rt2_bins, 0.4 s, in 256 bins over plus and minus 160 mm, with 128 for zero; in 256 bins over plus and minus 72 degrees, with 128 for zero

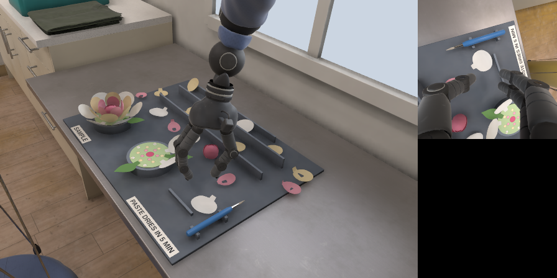R 387 -575 90, -32 1 -95, -69 68 24, 47, tips 0 -36 177, 15 34 179, -15 34 179. Base. Camera -132 -900 634, 69 41 -60, 53 -85 3

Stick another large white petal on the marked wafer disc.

0 113 111 119 139 118 167 168 128 127 128 128 129 128 128 129 128 128 128 128
